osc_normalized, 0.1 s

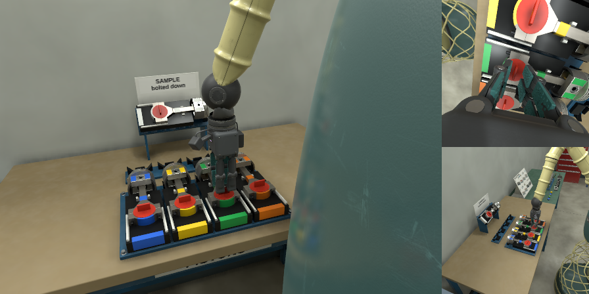R 583 -109 96, 1 1 -100, 96 -28 0, 24. Base. Camera 61 227 473, 77 -49 -41, -55 -83 -4

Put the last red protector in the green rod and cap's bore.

[-0.023, 0.030, 0.114, 0.000, 0.000, 0.000, -0.12, 0.000, 0.000, 0.000]
